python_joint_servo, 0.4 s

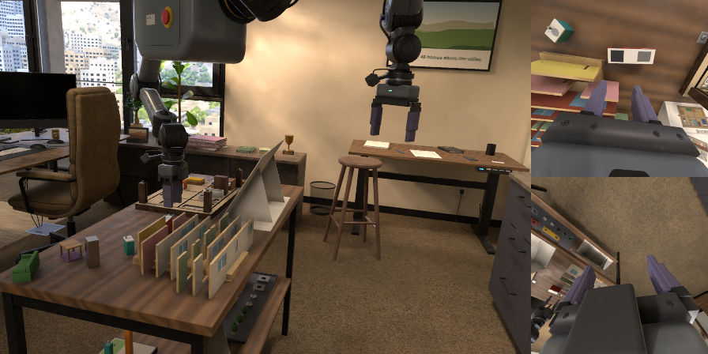R joints -33 127 9 125 -49 9 143, 367 -389 402, 0 0 -100, 0 -100 0, 94. L joints 10 47 -105 123 4 -75 41, 17 136 129, 0 0 -100, 83 55 0, 44. Torso joints 688. Base. Camera -552 -998 544, 62 74 -25, 78 -63 5
right.servo_j([-0.584, 2.215, 0.156, 2.185, -0.854, 0.156, 2.489])
right.gripper.move(0.094)
left.servo_j([0.177, 0.815, -1.838, 2.144, 0.062, -1.313, 0.708])
left.gripper.move(0.044)
torso.move(0.688)
base.move(0.000, 0.000, 0.000)

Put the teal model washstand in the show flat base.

left.servo_j([0.250, 0.727, -2.098, 2.111, 0.476, -1.331, 0.987])
